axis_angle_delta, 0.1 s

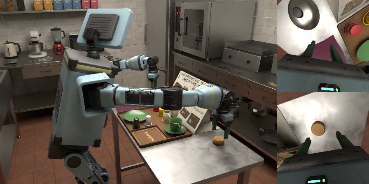R 625 -408 84, 0 1 -100, -1 -100 -1, 85. L 539 246 125, 4 -4 -100, -71 -70 0, 50. Base. Camera -142 -1288 742, 32 88 -36, 94 -35 -3

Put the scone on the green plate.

right position: 0.1 0.3 0.0
left position: 0.6 0.2 0.1
